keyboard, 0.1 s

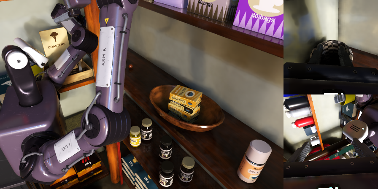R -242 111 605, -78 41 48, 26 90 -34, 110. L -304 389 1321, 40 34 85, 87 16 -47, 40. Camera 616, 0 58 81, 100 0 0

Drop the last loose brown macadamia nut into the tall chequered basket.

R> s1 L> a3 r7 s4 i3 q1 j3
